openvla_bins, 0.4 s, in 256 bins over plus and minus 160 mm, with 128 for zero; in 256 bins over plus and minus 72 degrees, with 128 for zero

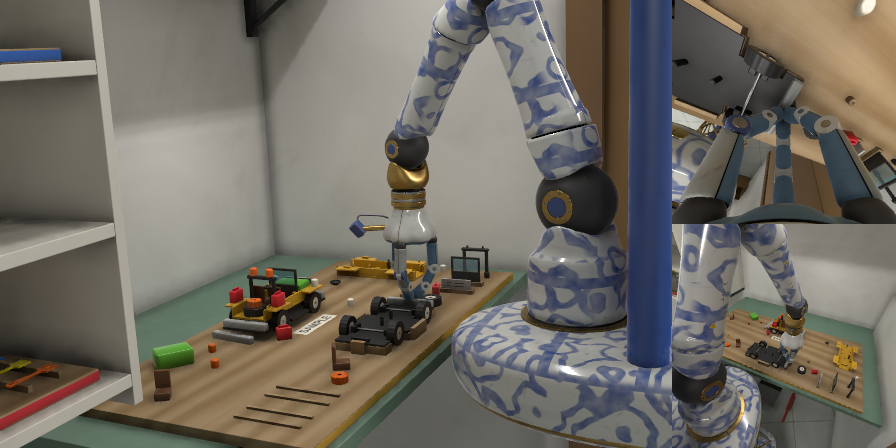R 132 116 1491, 5 98 19, 48 -19 85, 0, tips 0 -9 147, 6 3 146, -7 3 146. Base. Camera 471, -6 -98 -20

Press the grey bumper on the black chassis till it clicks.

127 116 126 128 128 128 1 128 126 127 129 129 125 126 128 126 128 128 128
